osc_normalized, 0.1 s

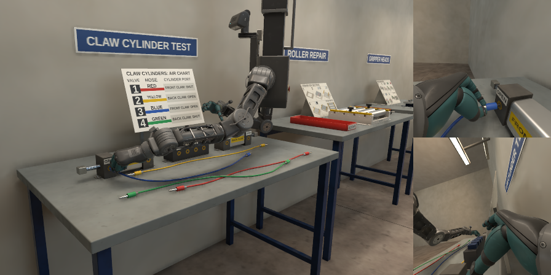R 297 119 170, -34 85 -41, 60 53 60, 96, tips 15 -12 123, 21 106 124, 4 106 125, -13 107 122. L 502 829 48, 64 -23 -73, -52 -83 -20, 0, tips 12 -37 124, 16 -54 125, 6 -45 64, -10 -42 56. Base. Camera -111 1824 413, 25 -94 -21, -97 -26 1

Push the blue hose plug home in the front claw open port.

[0.000, 0.000, 0.000, 0.000, 0.000, 0.000, -1.00, 0.000, 0.000, 0.000, 0.000, 0.000, 0.000, 0.000, 0.000, 0.000, 0.000, 0.000, 0.000, 0.012, -0.005, 0.001, 0.000, 0.000, 0.000, 0.99, 0.000, 0.000, 0.000, 0.000, 0.000, 0.000, 0.000, 0.000, 0.000, 0.000, 0.000, 0.000, 0.000, 0.000, 0.000]
